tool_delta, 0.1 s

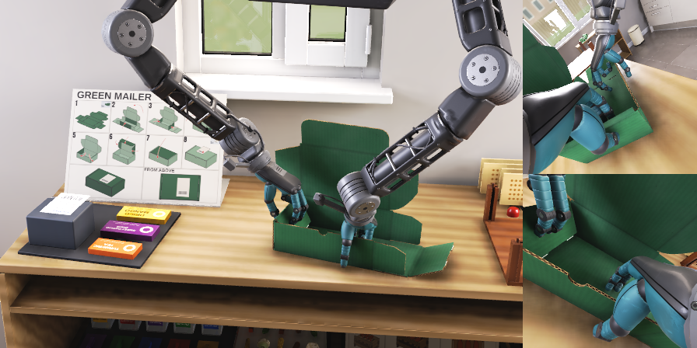R 206 849 1577, -12 99 1, 38 4 92, 62, tips 15 7 125, 23 80 125, 6 87 123, -10 40 65. L 60 808 1675, 7 100 -2, -95 8 31, 18, tips 17 -34 122, 23 -66 125, 6 -68 126, -10 -43 57. Base. Camera 867, 0 38 92, 100 -1 0

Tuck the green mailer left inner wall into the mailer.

R497497511505500500499t500500500i500503500m499496502r500500500 L499503505492500500485t503470485i498519493m500519492r500500500 B500500500
